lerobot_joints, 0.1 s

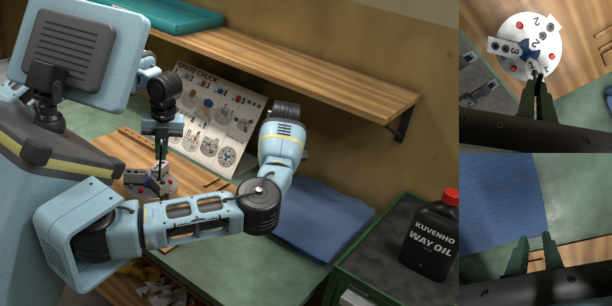R joints 131 42 -83 73 -87 106 -58, 601 -321 162, 0 -1 -100, -100 0 0, 22. L joints 154 4 -100 90 122 -85 128, 430 -50 189, 1 2 -100, 73 -69 -1, 6. Torso joints 355. Base. Camera -377 -901 893, 69 52 -50, 65 -75 11
{"right_j1.pos": 130.8, "right_j2.pos": 42.1, "right_j3.pos": -82.9, "right_j4.pos": 73.5, "right_j5.pos": -86.8, "right_j6.pos": 105.7, "right_j7.pos": -58.0, "right_grip.pos": 20, "left_j1.pos": 153.6, "left_j2.pos": 3.8, "left_j3.pos": -99.8, "left_j4.pos": 90.0, "left_j5.pos": 122.1, "left_j6.pos": -85.1, "left_j7.pos": 128.2, "left_grip.pos": 5, "t1.pos": 355.5, "forward.pos": 0.0, "left.pos": 0.0, "turn_left.pos": 0.0}

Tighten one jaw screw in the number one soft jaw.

{"right_j1.pos": 130.7, "right_j2.pos": 42.1, "right_j3.pos": -83.0, "right_j4.pos": 73.5, "right_j5.pos": -86.8, "right_j6.pos": 105.6, "right_j7.pos": -58.0, "right_grip.pos": 20, "left_j1.pos": 153.0, "left_j2.pos": 4.0, "left_j3.pos": -99.3, "left_j4.pos": 90.3, "left_j5.pos": 121.4, "left_j6.pos": -85.2, "left_j7.pos": 130.7, "left_grip.pos": 0, "t1.pos": 356.1, "forward.pos": -0.1, "left.pos": 0.2, "turn_left.pos": 0.0}
